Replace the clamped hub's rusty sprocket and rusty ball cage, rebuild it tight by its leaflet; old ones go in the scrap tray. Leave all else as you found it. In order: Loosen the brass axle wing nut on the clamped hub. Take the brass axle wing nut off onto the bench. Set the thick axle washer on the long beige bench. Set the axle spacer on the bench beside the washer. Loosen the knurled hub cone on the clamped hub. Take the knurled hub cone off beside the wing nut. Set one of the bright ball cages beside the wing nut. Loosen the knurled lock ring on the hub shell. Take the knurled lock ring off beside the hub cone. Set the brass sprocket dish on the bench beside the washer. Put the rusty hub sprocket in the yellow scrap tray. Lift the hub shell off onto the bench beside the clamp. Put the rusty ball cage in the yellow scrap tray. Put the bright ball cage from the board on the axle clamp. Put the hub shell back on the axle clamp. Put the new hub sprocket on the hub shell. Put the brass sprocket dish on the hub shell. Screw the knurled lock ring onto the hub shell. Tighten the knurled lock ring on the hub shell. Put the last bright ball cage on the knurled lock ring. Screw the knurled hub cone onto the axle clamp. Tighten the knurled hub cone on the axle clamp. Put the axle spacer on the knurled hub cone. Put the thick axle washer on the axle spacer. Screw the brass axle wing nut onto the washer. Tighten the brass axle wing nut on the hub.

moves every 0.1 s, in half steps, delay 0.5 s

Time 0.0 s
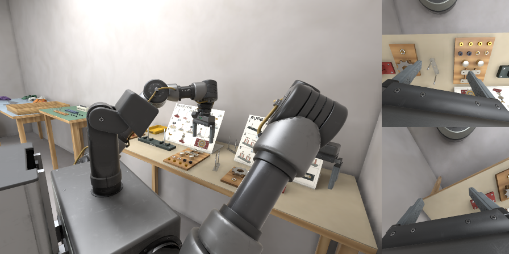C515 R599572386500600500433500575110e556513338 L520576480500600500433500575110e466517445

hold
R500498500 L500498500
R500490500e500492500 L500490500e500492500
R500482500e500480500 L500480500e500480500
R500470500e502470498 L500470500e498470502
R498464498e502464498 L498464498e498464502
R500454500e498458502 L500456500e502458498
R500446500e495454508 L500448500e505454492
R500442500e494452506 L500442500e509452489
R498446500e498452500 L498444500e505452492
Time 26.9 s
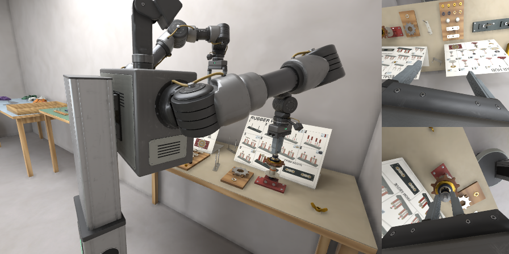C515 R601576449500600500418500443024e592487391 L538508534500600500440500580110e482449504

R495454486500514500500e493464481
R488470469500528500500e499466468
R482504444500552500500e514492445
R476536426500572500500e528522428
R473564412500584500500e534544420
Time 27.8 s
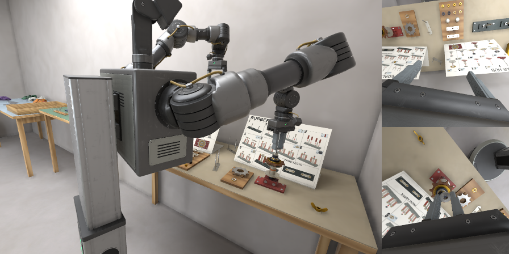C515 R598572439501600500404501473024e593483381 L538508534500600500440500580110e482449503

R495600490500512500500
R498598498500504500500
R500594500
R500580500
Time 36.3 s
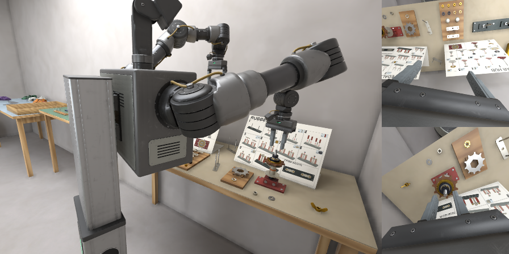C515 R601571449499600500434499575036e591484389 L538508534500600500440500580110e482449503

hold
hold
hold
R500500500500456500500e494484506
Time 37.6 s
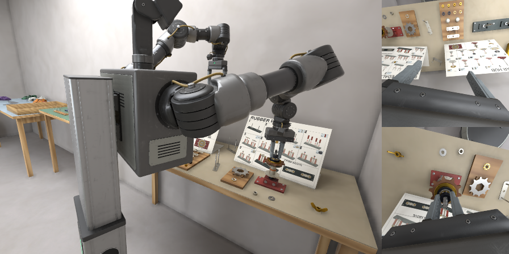C515 R601581449500600500400500508023e591488392 L538508534500600500440500580110e482449503

R500500500500388498500
R500500500500388500500e502504498
R500500500500386500500
R500500500500386500500e502504498
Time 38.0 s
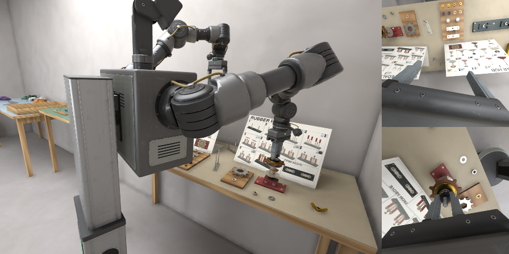C515 R601581449500600500424500435023e590486393 L538508534500600500440500580110e482449503

R500500500500388500500
R500500500500388500500e502504496
R500500500500388500500
R500500500500388500500e502502496
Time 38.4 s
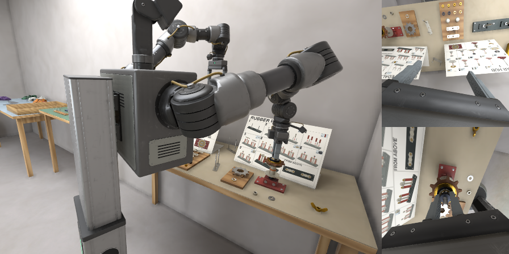C515 R601581449500600500501500400022e590486393 L538508534500600500440500580110e482449503

R500500500500386500500e504506496
R500500500500386500500
R500500500500388500500e500500498
R500500500500388500500
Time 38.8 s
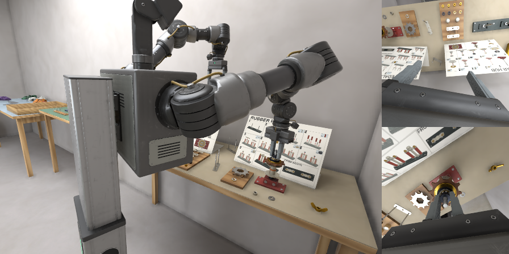C515 R601581449500600500564500423022e590485393 L538508534500600500440500580110e482449503

R500500500500388500500e502502498
R500500500500388500500
R500500500500388500500e502504498
R500500500500386500500
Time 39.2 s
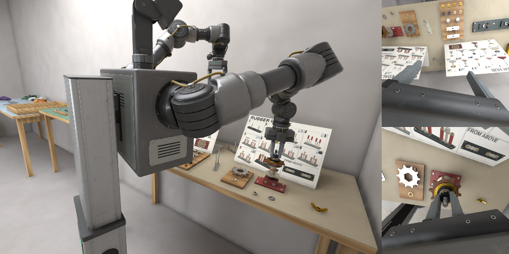C515 R601581449500600500600500501022e590486393 L538508534500600500440500580110e482449503

R500500500500386502500
R500500500500396500511
R500500500500430500500
hold
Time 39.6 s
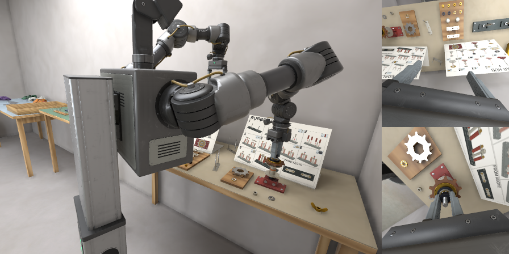C515 R601581449500600500571500571022e590485393 L538508534500600500440500580110e482449504

hold
R500500500500508500500
R498500500500546500500
R498500500500588500500
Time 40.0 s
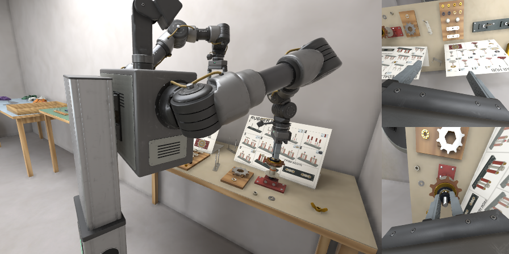C515 R601581449500600500514500599023e589483394 L538508534500600500440500580110e482449503

R500500500500614500500
R500500500500620500500
R500500498500620500500
R500498500500618500500
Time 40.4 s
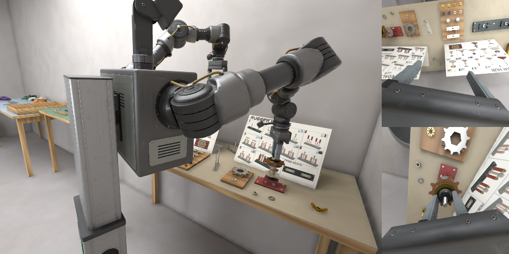C515 R601581449500600500512500599033e589483394 L538508534500600500440500580110e482449503

R500500500500618500500
R500500500500620500500
R500500498500620500500e502506500
R500500500500620500500
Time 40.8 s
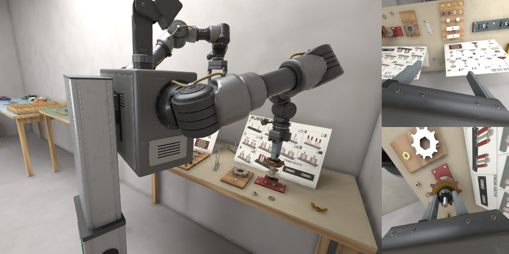C515 R601581449500600500584500554033e592488392 L538508534500600500440500580110e482449503

R498500500500620500500e498494502
R498500500500620500500
R500498500500620500500e498494502
R500500500500620500500e500500500
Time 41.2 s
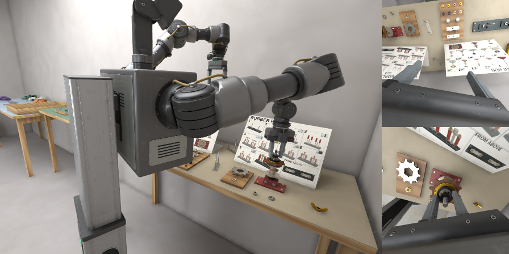C515 R601581449500600500599500485033e593492391 L538508534500600500440500580110e482449503

R500500500500618500500e498494502
R498500500500618500500
R498500500500620500500e500500500
R500500500500620500500
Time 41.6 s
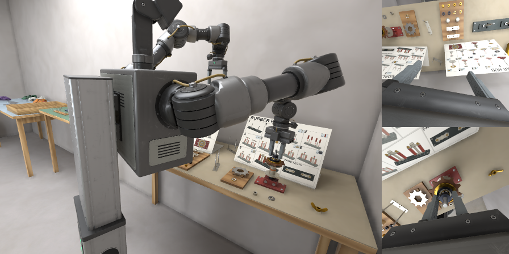C515 R601581449500600500546500411033e593493391 L538508534500600500440500580110e482449503

R500498500500618500500e498494504
R500500500500620500500
R500498500500618500500e496490504
R500502498500618500500
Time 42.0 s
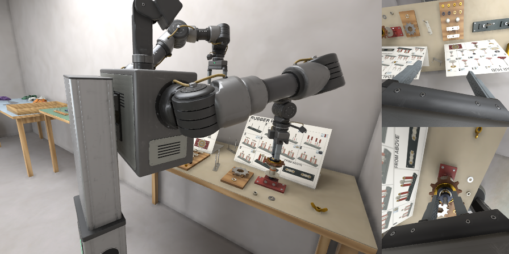C515 R601581449500600500466500406033e593493391 L538508534500600500440500580110e482449503

R500498500500620500500e498494500
R498500500500614502500e500500500
R500500500500574500500
R500500500500530500500
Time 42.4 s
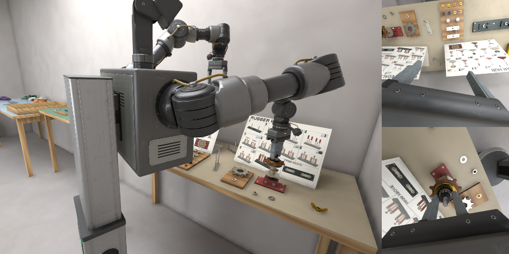C515 R601581449500600500412500452033e593493391 L538508534500600500440500580110e482448504

hold
R500500500500500500480
hold
hold
